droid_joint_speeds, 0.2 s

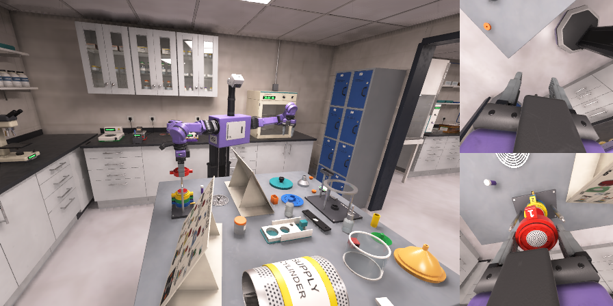R joints 127 77 57 66 -44 -119 -40, 468 -624 229, 0 0 -100, 93 -37 0, 80. L joints 103 77 104 117 -14 -148 34, 400 330 312, 0 0 -100, -94 -34 0, 58. Torso joints 821. Base. Camera 1355 -979 646, -76 57 -32, 59 80 4

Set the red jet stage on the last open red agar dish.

[-0.16, 0.12, -0.07, 0.15, -0.20, 0.38, -0.17, 0.22, 0.00, -0.01, 0.00, 0.00, 0.00, 0.00, 0.01, 0.38, 0.000, 0.000, 0.000, 0.00]
